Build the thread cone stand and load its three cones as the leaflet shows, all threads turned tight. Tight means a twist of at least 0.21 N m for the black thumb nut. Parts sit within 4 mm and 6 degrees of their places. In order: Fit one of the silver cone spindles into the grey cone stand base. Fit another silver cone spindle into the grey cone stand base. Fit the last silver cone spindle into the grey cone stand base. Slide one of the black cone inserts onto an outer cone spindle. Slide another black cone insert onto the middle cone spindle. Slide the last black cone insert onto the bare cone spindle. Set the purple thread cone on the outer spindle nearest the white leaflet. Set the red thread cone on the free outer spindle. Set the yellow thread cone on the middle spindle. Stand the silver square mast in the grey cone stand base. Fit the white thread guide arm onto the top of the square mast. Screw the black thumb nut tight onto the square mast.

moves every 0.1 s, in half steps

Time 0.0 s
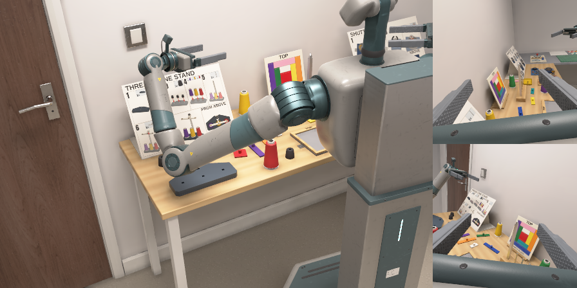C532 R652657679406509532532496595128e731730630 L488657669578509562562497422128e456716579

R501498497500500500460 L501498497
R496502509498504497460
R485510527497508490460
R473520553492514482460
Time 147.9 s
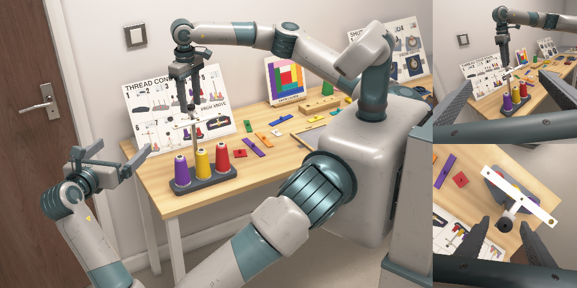C532 R466686613501600500441500419060e550633620 L431657511532509594595497468128e453716418

R504498500501500502460
R504498500501500502460
R504498500500500500460
R503498501500500500490
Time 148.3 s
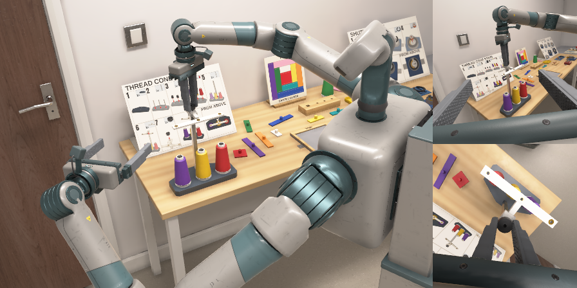C532 R466686613500600500441500419027e550633621 L431657511532509594595497468128e453716418

R503498501500526500490e496492493
R503498501500570500490
R504498500500614500500
R504498500500642500500
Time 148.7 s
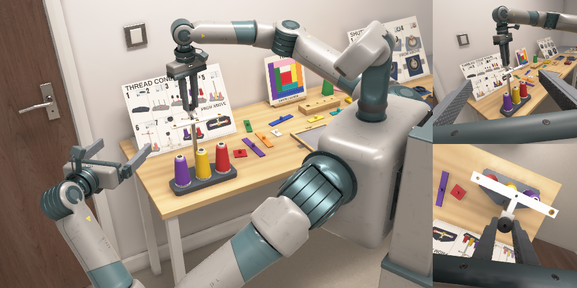C532 R466686613501600500421500438027e550631620 L431657511532509594595497468128e453716418

R505498501500656500500
R505498501500660500500e498482492
R505498501500662500500
R505498501500662500500
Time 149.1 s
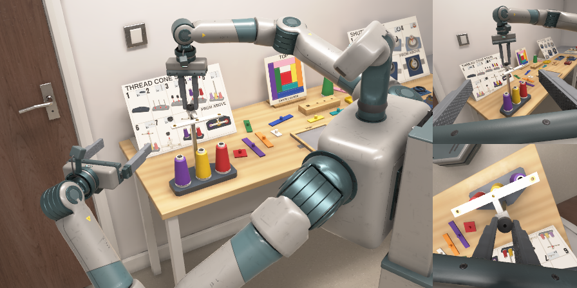C532 R466686613500600500404500526027e551629620 L431657511532509594595497468128e453716418

R504498500502662499500
R504498500499662498500
R503498498499660498500
R506498499499662498500
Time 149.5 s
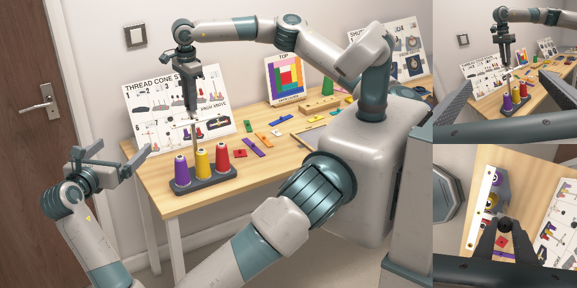C532 R466686613500600500447500585027e552626619 L431657511532509594595497468128e453716419

R505498497499662498500e495480487
R505498497499662498500
R503498498500662500500
R503498498500660500500
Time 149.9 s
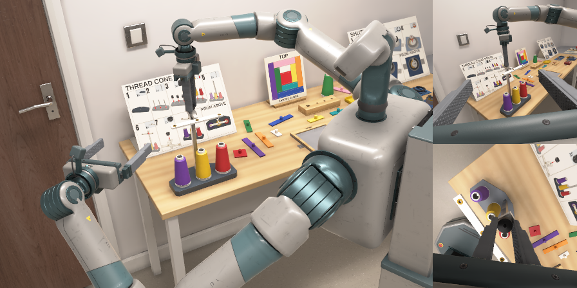C532 R466686613500600500540500592027e552623618 L431657511532509594595497468128e453716418

R503498498500660500500
R504498500500662500500
R504498500500662500500
R503498501500664500500e494476481
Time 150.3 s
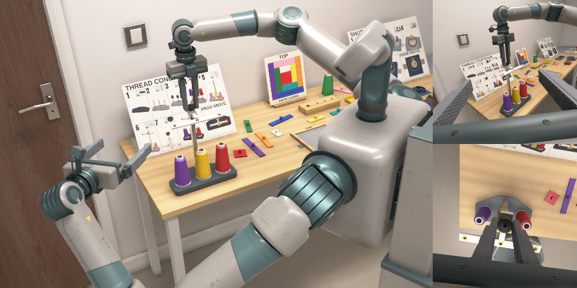C532 R466686613500600500591500541027e552619617 L431657511532509594595497468128e453716418

R503498501500664500500
R503498501500636500500
R504498500499590498533
R504498500
